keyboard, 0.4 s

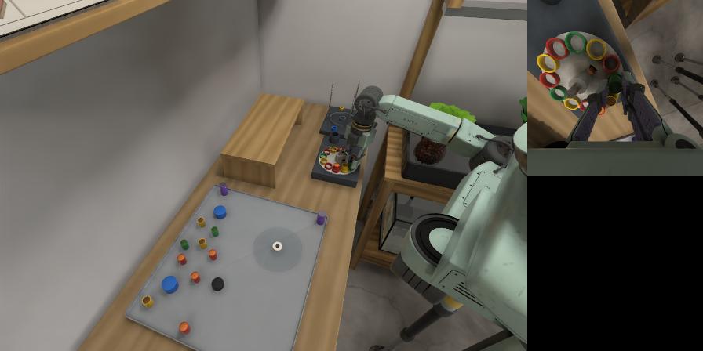R 307 679 742, 0 100 0, 65 0 -76, 20. Base. Camera 762, -2 71 70, 100 3 0

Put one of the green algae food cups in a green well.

> f2 x5
